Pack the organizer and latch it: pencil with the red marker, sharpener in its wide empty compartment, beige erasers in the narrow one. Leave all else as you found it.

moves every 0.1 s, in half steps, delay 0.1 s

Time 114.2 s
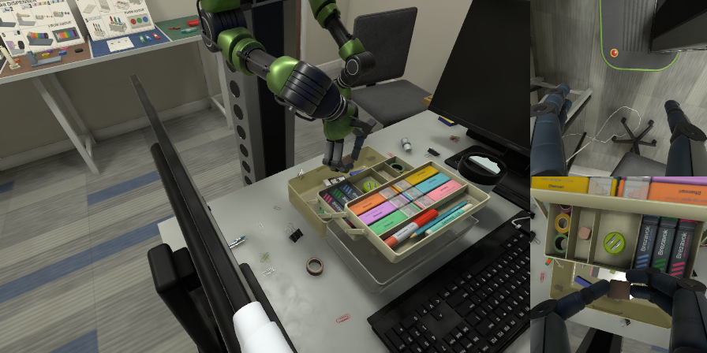C543 R545608374529594484428510431020t500481629i512517629m488520630e471547444 L567649494501600494442506582126t500575645i512426647m488426647e543536539

R591496502452524500500
R577510509452524500500
R564522514452522498500
R548530515461518498500
R533534510473512497500
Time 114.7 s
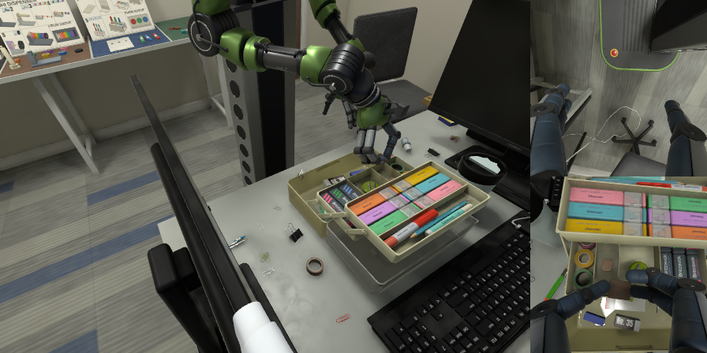C543 R565608374521583449417487445020t500481629i512517629m488520630e466547439 L567649494501600494442506582126t500575645i512426647m488426647e543536539

R518534504484506497500
R507534499t500501500m500497500
R502526496
hold
hold
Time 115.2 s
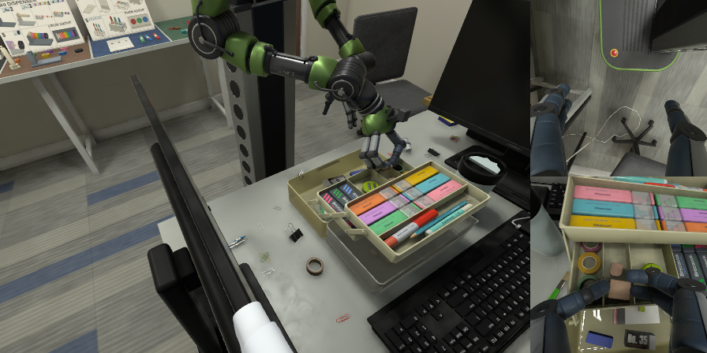C543 R569614375519576438414481452021t500481629i512517629m488521631e467547436 L567649494501600494442506582126t500575645i512426647m488426647e543536539

hold
hold
Rm500498499
Rt500501500m500499500
Rt500499500i500501500m500501500
Rt500497500i500502500m500502500
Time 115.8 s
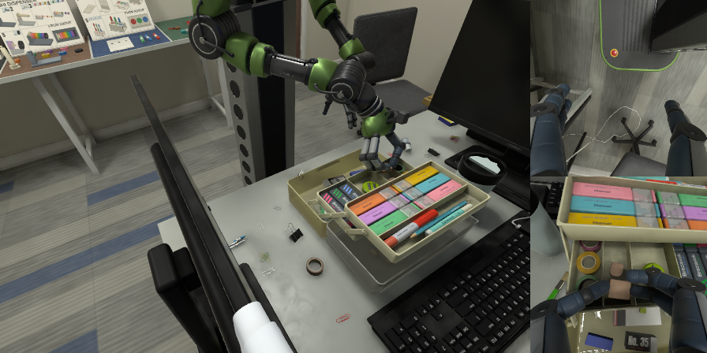C543 R569615375519576438414482452021t500481629i512517629m488521631e468547436 L567649494501600494442506582126t500575645i512426647m488426647e543536539

Rt500496500i500504500m500504500
Rt500495500i500505500m500505500
Rt500494501i500506501
Rt500494501m500501500
Rt500494501m500500499
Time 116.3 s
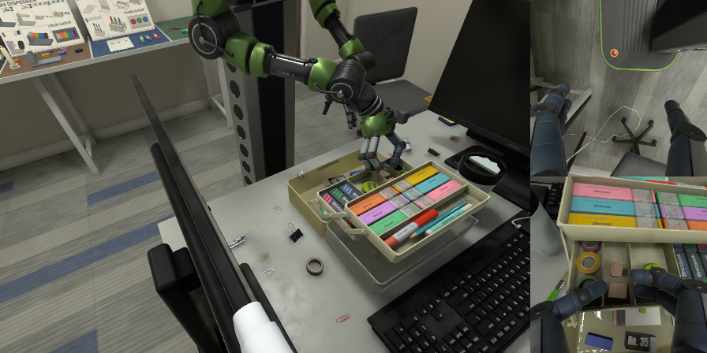C543 R569614375519576438414482452031t500477629i512523630m488526631e468547436 L567649494501600494442506582126t500575645i512426647m488426647e543536539

Rt500495501m500499499
R499494497500502500500t500499500i500501500
R491464491502512495500t500501500
R480430480507524490500t500504500i500496500m500496500
R462406463508536486500t500510500i500495500m500495500
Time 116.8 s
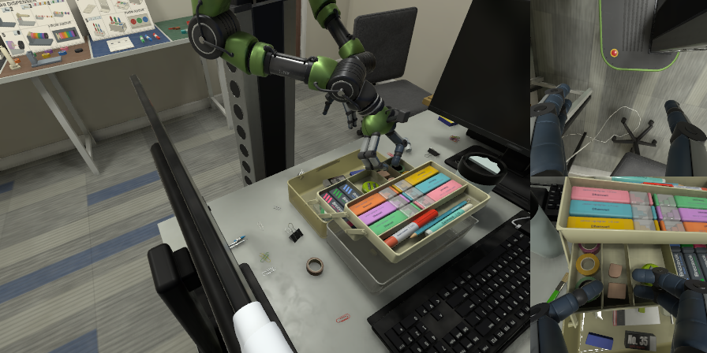C543 R568612374518576438413483454035t500472629i512525630m488525631e467547436 L567649494501600494442506582126t500575645i512426647m488426647e543536539

R445398447509544484500t500505500m500495500
R428406430510546483500t500505500i500495500m500495500
R416422420511548481500t500501500i500500501m500499500
R406440411511548481500t500503499i500499500m500499500
R400454406508548482500t500502500i500498500m500497500
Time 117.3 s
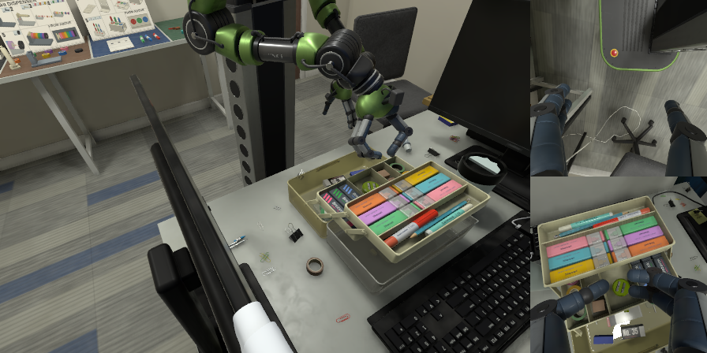C543 R557594362509579440402496480022t500480629i512519631m488519631e464546441 L567649494501600494442506582126t500575645i512426647m488426647e543536539

R394466404508548482500t500502499i500498499m500498499
R392474403508550482500t500503499i500497499m500497499
R390482404510550483500t500501500i500499500m500499500
R390484404510550483500t500502500i500498500m500498500
R390484404508548482500t500499501i500500501m500500501
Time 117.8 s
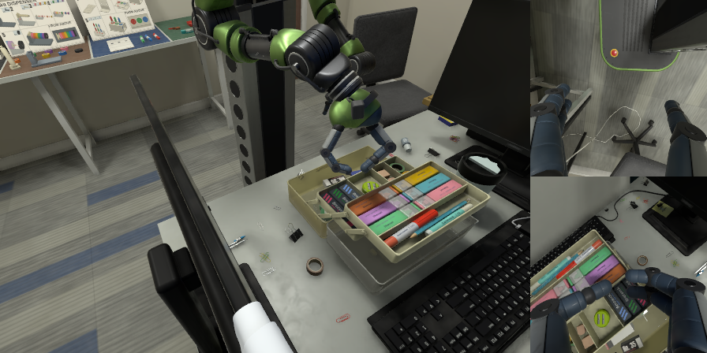C543 R536588344500583445401509513017t500483629i512517630m488517630e467546447 L567649494501600494442506582126t500575645i512426647m488426647e543536539

R389482406508548482500
R395478411507546484500
R407474420507542485500
R433480443504530491500
hold
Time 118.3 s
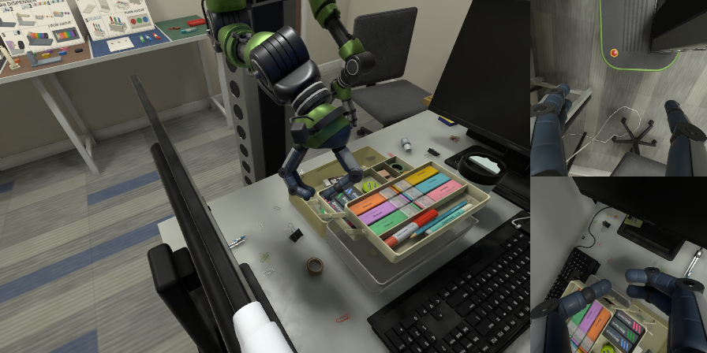C543 R516584326495587451412519543017t500482629i512517631m488517631e476547443 L567649494501600494442506582126t500575645i512426647m488426647e543536539

hold
hold
hold
hold
B499503502
B498511508
